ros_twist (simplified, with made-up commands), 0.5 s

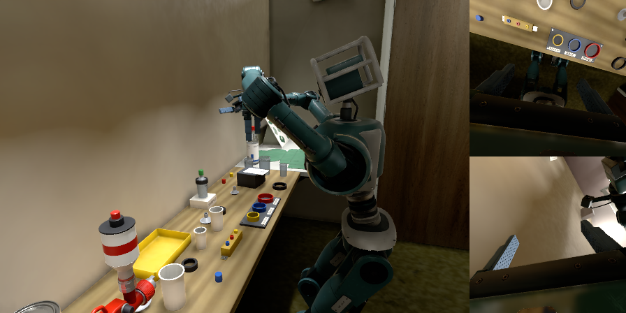R 474 -68 476, 37 93 1, -84 33 42, 110. L 346 68 386, 0 0 -100, 0 -100 0, 110. Base. Camera 66 1090 606, 32 -91 -28, -95 -32 -5

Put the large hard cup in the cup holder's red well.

right_twist: {linear: {x: 0.151, y: -0.153, z: -0.141}, angular: {x: 1.29, y: 1.99, z: -1.04}}
right_gripper: {position: 0.110}
left_twist: {linear: {x: 0.000, y: 0.000, z: 0.000}, angular: {x: 0.00, y: 0.00, z: 0.00}}
left_gripper: {position: 0.110}
cmd_vel: {linear: {x: 0.000, y: 0.000}, angular: {z: 0.000}}
